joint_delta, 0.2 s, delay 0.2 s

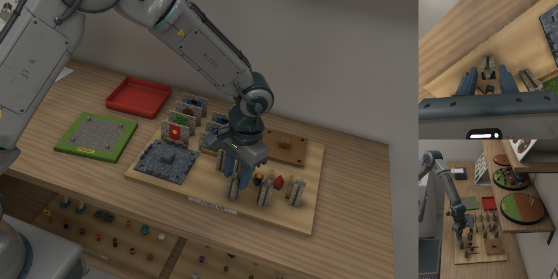R joints 19 38 -30 101 24 47 -31, 455 -335 80, 0 0 -100, 48 88 0, 38. Torso joints 533. Camera -165 -442 685, 75 22 -63, 35 -93 9

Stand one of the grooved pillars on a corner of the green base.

R505511507504507485495500
